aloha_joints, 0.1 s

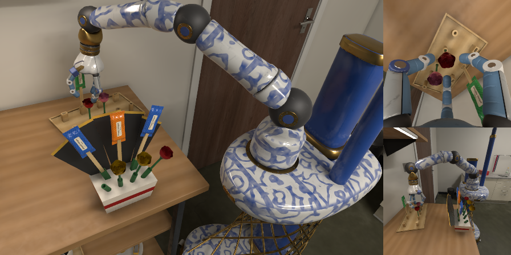R joints 47 56 -7 53 14 69 16, 484 -467 154, 13 4 -99, 30 -95 0, 50, tips 0 -33 146, 29 17 146, -29 16 146. Torso joints 576. Base. Camera 663 442 762, -44 -65 -62, -87 47 12
[0.827, 0.980, -0.128, 0.928, 0.248, 1.198, 0.287, 0.35, 0.000, -0.033, 0.146, 0.029, 0.017, 0.146, -0.029, 0.016, 0.146, 0.576, 0.000, 0.000, 0.000]

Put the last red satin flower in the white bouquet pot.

[0.830, 0.999, -0.126, 0.941, 0.251, 1.166, 0.278, 0.34, 0.000, -0.031, 0.146, 0.027, 0.016, 0.146, -0.027, 0.015, 0.146, 0.576, 0.000, 0.000, 0.000]
